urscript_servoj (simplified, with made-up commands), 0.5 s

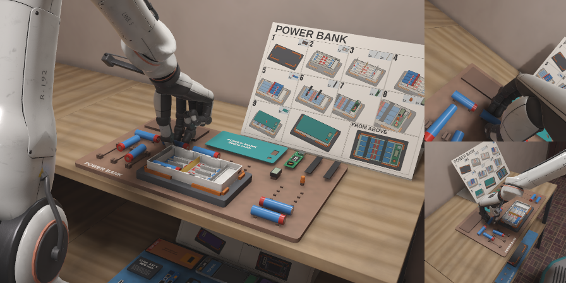R joints -6 14 113 -35 22 35, 670 52 31, 0 0 -100, 99 -16 0, 24, tips 21 44 176, 33 89 178, 9 89 177, -14 57 94, -30 55 85. Torso joints 386. Camera -298 -366 527, 86 29 -43, 34 -94 4
servoj([-0.1092, 0.2517, 1.9653, -0.6068, 0.3916, 0.6055])
rq_move(210)
set_thumb([0.021, 0.044, 0.176])
set_index([0.033, 0.089, 0.178])
set_middle([0.009, 0.089, 0.177])
set_ring([-0.014, 0.057, 0.094])
set_little([-0.030, 0.055, 0.085])
set_torso([0.386])

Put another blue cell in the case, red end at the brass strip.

servoj([-0.1092, 0.2516, 1.9665, -0.6118, 0.3893, 0.6109])
rq_move(235)
set_thumb([0.022, 0.050, 0.177])
set_index([0.033, 0.081, 0.178])
set_middle([0.009, 0.082, 0.178])
set_ring([-0.014, 0.058, 0.093])
